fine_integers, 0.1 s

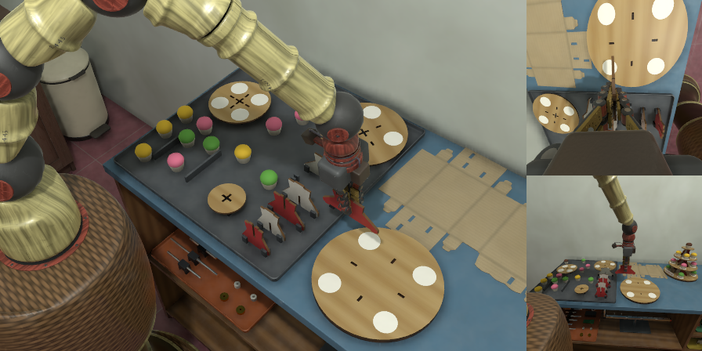R 494 -396 946, 16 1 -99, -99 -1 -16, 4. Base. Camera -144 -846 1899, 45 50 -74, 68 -73 -7
49436,-39566,94604,-21422,21239,-1723,419,0,0,0

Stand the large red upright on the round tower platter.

46960,-44830,94334,-21126,20923,-2380,23,2,-2,-2
